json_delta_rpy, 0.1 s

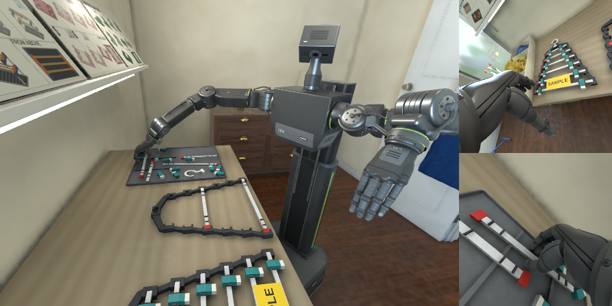R 625 -485 29, 0 0 -100, 92 -40 0, 20, tips 13 23 105, 20 55 106, 5 56 106, -8 34 55, -18 33 50. L 437 399 270, 0 0 -100, -100 0 0, 81, tips 13 10 103, 18 -89 104, 3 -90 105, -11 -90 102, -24 -88 86. Base. Camera 874 490 523, -57 -70 -42, -78 62 4

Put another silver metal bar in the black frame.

{"right": {"grip": 0.10, "thumb": {"thumb_x": 0.0, "thumb_y": 1.5, "thumb_z": 0.0}, "index": {"index_x": 0.0, "index_y": -1.0, "index_z": 0.0}, "middle": {"middle_x": 0.0, "middle_y": -1.5, "middle_z": 0.0}}}
